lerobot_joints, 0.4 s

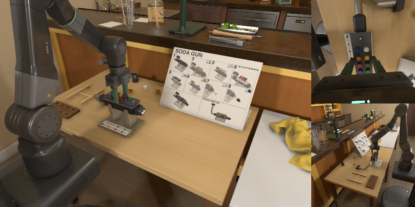R joints -4 24 110 0 47 -85, 421 -38 916, 0 0 -100, 100 0 0, 53. Torso joints 428. Base. Camera -220 -609 1416, 72 44 -54, 51 -86 -2
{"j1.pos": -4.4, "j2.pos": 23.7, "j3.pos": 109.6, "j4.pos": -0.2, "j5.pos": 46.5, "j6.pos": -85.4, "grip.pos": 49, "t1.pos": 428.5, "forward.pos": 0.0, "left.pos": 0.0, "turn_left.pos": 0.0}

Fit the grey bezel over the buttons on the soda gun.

{"j1.pos": -4.4, "j2.pos": 24.0, "j3.pos": 109.6, "j4.pos": -0.2, "j5.pos": 46.1, "j6.pos": -85.4, "grip.pos": 58, "t1.pos": 428.4, "forward.pos": 0.0, "left.pos": -0.1, "turn_left.pos": 0.0}
